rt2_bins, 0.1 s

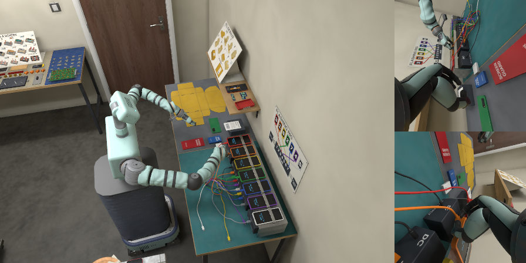R 636 -55 130, 56 -4 -83, 7 100 0, 3, tips 15 28 90, 15 49 92, 5 38 52. L 485 260 144, 58 12 -81, -43 89 -17, 7, tips 15 -25 90, 15 -54 91, 6 -37 62. Base. Camera 196 -1119 1635, 15 65 -75, 97 -26 -3

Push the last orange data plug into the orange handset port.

0 127 127 127 128 128 128 255 128 128 128 128 128 128 128 128 128 128 128 128 128 128 128 231 128 128 128 128 128 128 128 128 128 128 128 128
